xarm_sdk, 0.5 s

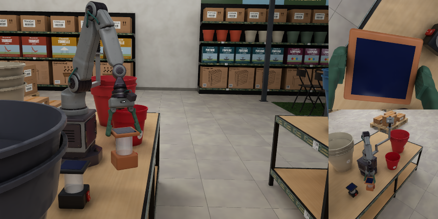R 250 -229 203, 11 -28 -95, -93 -36 0, 94. Camera 408 -1246 500, -1 98 -20, 100 2 2
arm.set_servo_cartesian([250.4, -228.8, 203.4, -179.8, -17.4, -69.2])
arm.set_gripper_position(802)

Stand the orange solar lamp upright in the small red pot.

arm.set_servo_cartesian([252.7, -156.9, 276.8, -180.1, -17.3, -52.9])
arm.set_gripper_position(646)
